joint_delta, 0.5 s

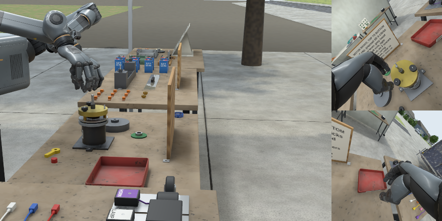R joints 127 68 -120 100 89 -57 70, 672 -225 292, 1 0 -100, 97 -25 0, 33, tips 17 22 123, 26 71 125, 6 72 125, -13 41 67. L joints 112 59 -94 129 74 -81 109, 517 31 227, 0 0 -100, -97 -25 -1, 33, tips 17 -22 123, 26 -72 125, 6 -71 125, -13 -40 66. Torso joints 541. Base. Camera 1490 -1343 591, -40 87 -27, 91 42 1

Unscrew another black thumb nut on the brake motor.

Rt500500501i500500500m500500500r500500500 L494498496502493502504499t500500500i500500500m500500500r500500500 B500500500
